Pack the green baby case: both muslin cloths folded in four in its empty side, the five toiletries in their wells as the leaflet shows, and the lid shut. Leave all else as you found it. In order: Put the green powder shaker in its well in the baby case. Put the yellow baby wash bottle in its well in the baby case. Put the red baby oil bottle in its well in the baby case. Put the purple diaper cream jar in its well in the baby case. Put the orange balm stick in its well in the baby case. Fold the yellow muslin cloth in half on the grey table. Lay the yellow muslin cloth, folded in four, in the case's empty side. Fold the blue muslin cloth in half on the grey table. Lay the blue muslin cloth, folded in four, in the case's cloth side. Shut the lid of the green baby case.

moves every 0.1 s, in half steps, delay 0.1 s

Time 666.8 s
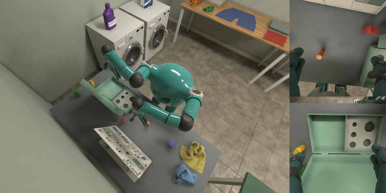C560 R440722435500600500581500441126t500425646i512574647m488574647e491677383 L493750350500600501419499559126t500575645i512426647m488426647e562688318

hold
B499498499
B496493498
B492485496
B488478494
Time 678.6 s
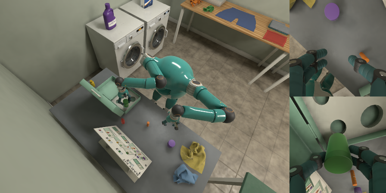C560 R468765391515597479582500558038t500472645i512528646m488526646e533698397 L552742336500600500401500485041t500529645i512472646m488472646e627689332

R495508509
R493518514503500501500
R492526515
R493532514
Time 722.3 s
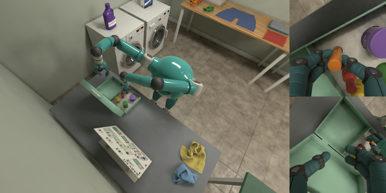C560 R420727436500600500600500509028t500477645i512522647m488521647e441696503 L464780430501600503535503406011t500513645i512483646m488487646e527699394

L500512500t500492497i500508497m500506498
L500522500t500499500i500500501m500500501
L500518500t500501500i500498500m500498500
L500504500t500503500i500497500m500497500
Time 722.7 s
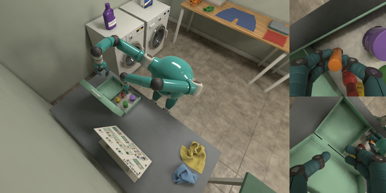C560 R420727436500600500600500509028t500477645i512522647m488521647e441696503 L464782430500600503535503406014t500515646i512481647m488486646e526700394

L500488500t500504499i500496499m500496499
L500470500t500507500i500495500m500495500
L501448497t500505500i500497500
L505436496i500501500
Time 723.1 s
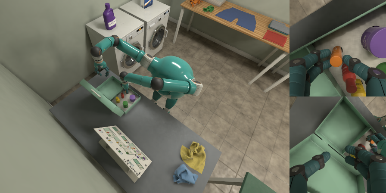C560 R420727436500600500600500509028t500477645i512522647m488521647e441696503 L465775430500600503535503406025t500521646i512477647m488481646e527697394

L512426488
L523426478499502498500t500502500i500501500m500497500
L539428455500506496500
L555434434501512493500
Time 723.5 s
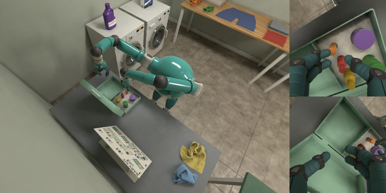C560 R420727437500600500600500509028t500477645i512522647m488521647e441696503 L471759423502600503532502405027t500523646i512479646m488479646e533686388

L567442413500516491500
L577452400501520488500
L583458390501522488500
L586460387501522488500
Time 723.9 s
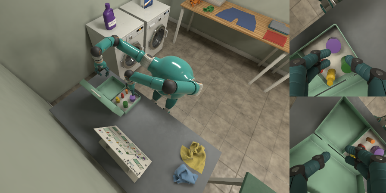C560 R420727436500600500600500509028t500477645i512522647m488521647e441696503 L488748401509600503517501402027t500523646i512479646m488478646e546676368

L587462384500522487500
L588466386498524486500
L587468384498524486500e581486438
R502500499 L587470384498524486500
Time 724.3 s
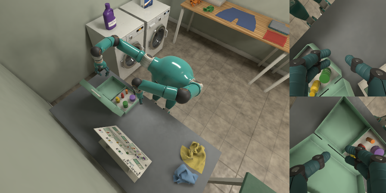C560 R420727436500600500600500509028t500477645i512522647m488521647e441696503 L505742379517599501502500400027t500523646i512479646m488478646e564672352

R515504489500494500500 L587472384499524487500
R531508477500486500500 L587474384497522488500
R547512464500478500500 L587476384496522486500
R559514457500474500500 L589478383496524486500e580506469
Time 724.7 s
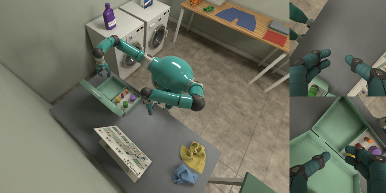C560 R428729431500600500598500521028t500477645i512522647m488521647e440695501 L527735351526596495483499401028t500523646i512479646m488478646e583673341

R566514452500470500500 L589482383494524487500e580508473
R568514448500468500500 L589482383494524487500e579512476
R570514447500468500500 L589484383494524487500e577514480
R570516447499468498500 L587488384495524489500e575516485
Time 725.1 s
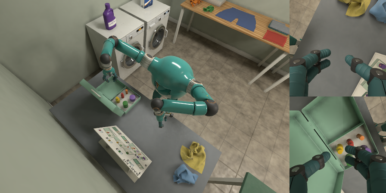C560 R443732420499600500590501543028t500477645i512522647m488521647e439692493 L546732326532594486465498406028t500523646i512479646m488478646e600676335

R570516447499468498500 L587490384493524490500
R568516448499468498500 L587492384493524490500
R565514450500470500500 L585494389493522490500
R560514454500472500500e501480446 L580496396491522491500
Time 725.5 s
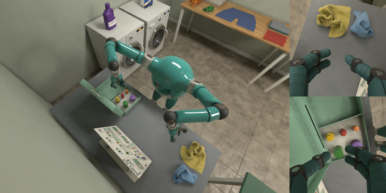C560 R457735408499600500577500563028t500477645i512522647m488521647e438688481 L565730301535591476450497414028t500523646i512479646m488478646e616681333

R551512463499478498500e505482454 L564496415492518493500
R537508471499482498500 L547496436495514494500
R519506484 L525498464
hold
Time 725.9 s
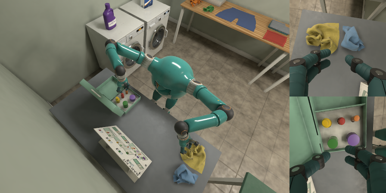C560 R464737403500600500570500571028t500477645i512522647m488521647e438685473 L574729290536589471443496418028t500523646i512479646m488478646e623684333

hold
hold
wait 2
B500501500
B499504500
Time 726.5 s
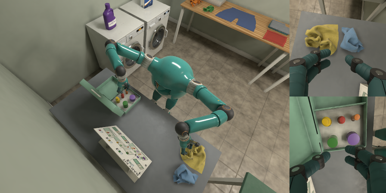C560 R464737403500600500570500571028t500477645i512522647m488521647e439685473 L574729290536588470443496418028t500523646i512479646m488478646e623684333

B498508499
B497513498
B496518498
B495522498
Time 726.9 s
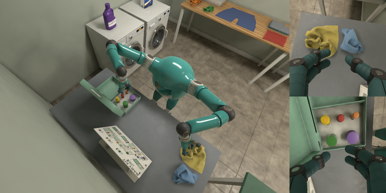C560 R469737402500600500571500571028t500477645i512522647m488521647e443685472 L578729288536588470442496418028t500523646i512479646m488478646e627684331

B494525497
B494529496
B493532496
B492534496
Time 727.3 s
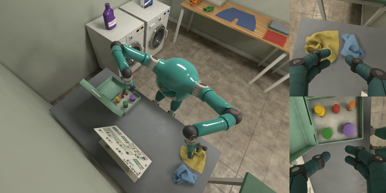C560 R479737398500600500571500570028t500477645i512522647m488521647e455685468 L588729282536588470442496419028t500523646i512479646m488478646e637684325

B492535496
B492537496
B492538496
B492538496
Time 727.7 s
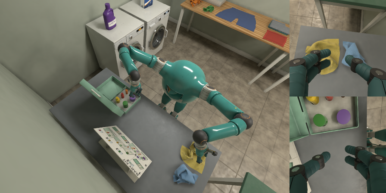C560 R494737392500600500572500569028t500477645i512522647m488521647e470685463 L601729275535588469441496420028t500523646i512479646m488478646e651684317

B492537496
B492536496
B492535496
B492534496
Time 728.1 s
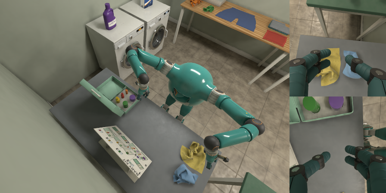C560 R508737386500600500573500568028t500477645i512522647m488521647e485685457 L613729268535588469440496420028t500523646i512479646m488478646e664684310

B493531496
B494528496
B494524497
R498500501 B495520498
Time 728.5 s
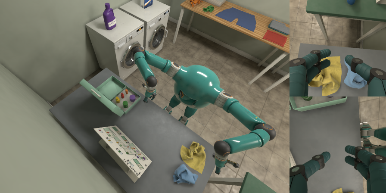C560 R519737382500600500574500567028t500477645i512522647m488521647e497685453 L623730263535588469439496421028t500523646i512479646m488478646e674684304

B496517498
B498512499
B499508499
hold
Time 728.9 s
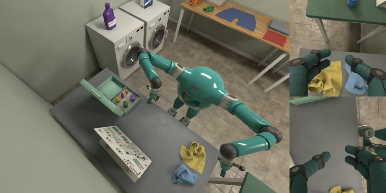C560 R524737379500600500574500567028t500477645i512522647m488521647e502685451 L628730260534588469438496421028t500523646i512479646m488478646e679684301

hold
hold
R516506482500508500500 L493524503506496508500
R536510459500518500500 L486552504515492517500
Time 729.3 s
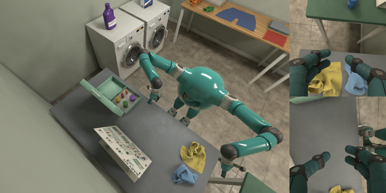C560 R525737378500600500576500565028t500477645i512522647m488521647e502685449 L626731261533590470439496421028t500523646i512479646m488478646e679685300

R553516438500528500500 L482578504520490524500
R563520426500534500500 L479594508522488527500
R570524419500538500500e528476399 L478608510522486527500
R573526415500540500500 L480614509521488526500
